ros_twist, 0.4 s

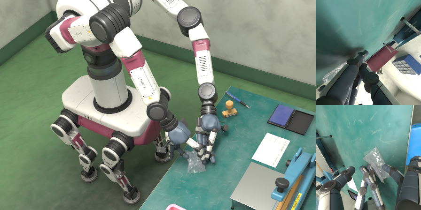R 674 -294 55, 50 5 -86, -86 9 -50, 66, tips 0 -42 145, 23 100 132, 0 42 147, -23 102 129. L 717 -254 41, 43 -78 -45, 73 2 68, 0, tips 0 -22 142, 23 -9 155, 0 -32 158, -23 -9 155. Camera 1226 -1113 1268, -46 56 -69, 83 54 -12

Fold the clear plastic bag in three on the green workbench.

right_twist: {linear: {x: 0.010, y: 0.008, z: -0.006}, angular: {x: 0.00, y: 0.08, z: 0.11}}
right_gripper: {position: 0.066}
right_thumb: {thumb_x: 0.000, thumb_y: 0.000, thumb_z: 0.000}
right_index: {index_x: 0.000, index_y: 0.000, index_z: 0.000}
right_middle: {middle_x: 0.000, middle_y: -0.005, middle_z: 0.001}
right_ring: {ring_x: 0.000, ring_y: 0.000, ring_z: 0.000}
left_twist: {linear: {x: 0.000, y: 0.000, z: 0.000}, angular: {x: 0.00, y: 0.00, z: 0.00}}
left_gripper: {position: 0.000}
left_thumb: {thumb_x: 0.000, thumb_y: 0.000, thumb_z: 0.000}
left_index: {index_x: 0.000, index_y: 0.000, index_z: 0.000}
left_middle: {middle_x: 0.000, middle_y: -0.008, middle_z: 0.005}
left_ring: {ring_x: 0.000, ring_y: 0.000, ring_z: 0.000}
